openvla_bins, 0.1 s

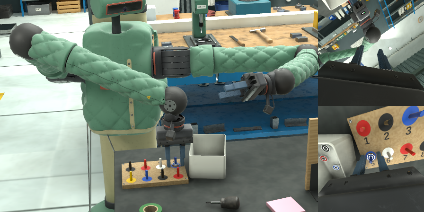R 52 179 1610, 5 93 36, -100 8 -6, 32. L 210 -44 1604, -93 18 -32, 22 -43 -88, 40. Camera 778, -5 -93 -36

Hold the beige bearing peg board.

128 118 125 128 128 128 74 128 128 128 128 128 128 93
